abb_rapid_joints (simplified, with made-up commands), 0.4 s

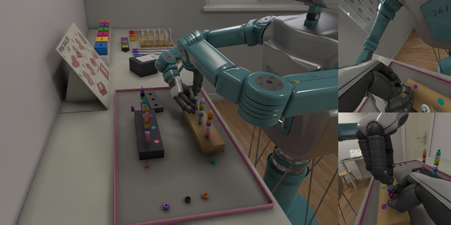R joints 78 44 -77 94 127 -62 -13, 436 -78 64, -65 35 -67, 48 88 0, 6, tips 15 37 124, 23 56 125, 6 60 125. L joints 101 13 -81 89 111 -68 -40, 436 -74 139, -1 -1 -100, 39 92 -1, 6, tips 15 -36 124, 24 -57 125, 6 -57 124. Torso joints 204. Base. Camera 686 693 547, -17 -83 -54, -98 18 3
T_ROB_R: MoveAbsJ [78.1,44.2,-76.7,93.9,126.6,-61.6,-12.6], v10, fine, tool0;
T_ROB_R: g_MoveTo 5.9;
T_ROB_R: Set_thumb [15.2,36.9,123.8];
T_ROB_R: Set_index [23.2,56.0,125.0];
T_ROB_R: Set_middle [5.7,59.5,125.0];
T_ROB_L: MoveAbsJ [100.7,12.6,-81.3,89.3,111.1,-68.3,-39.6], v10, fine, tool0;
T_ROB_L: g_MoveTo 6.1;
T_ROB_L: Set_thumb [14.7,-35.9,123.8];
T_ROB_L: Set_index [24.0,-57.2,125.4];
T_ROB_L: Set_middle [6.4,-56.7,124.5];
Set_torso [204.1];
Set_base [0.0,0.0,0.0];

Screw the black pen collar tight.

T_ROB_R: MoveAbsJ [78.1,44.2,-76.7,93.8,126.6,-61.7,-12.6], v10, fine, tool0;
T_ROB_R: g_MoveTo 0.0;
T_ROB_R: Set_thumb [15.6,50.8,118.8];
T_ROB_R: Set_index [22.4,51.8,123.5];
T_ROB_R: Set_middle [5.5,52.2,122.2];
T_ROB_L: MoveAbsJ [102.7,15.7,-83.8,96.3,104.1,-61.3,-22.5], v80, fine, tool0;
T_ROB_L: g_MoveTo 7.7;
T_ROB_L: Set_thumb [14.4,-34.8,123.4];
T_ROB_L: Set_index [24.4,-58.7,125.1];
T_ROB_L: Set_middle [6.5,-58.3,124.2];
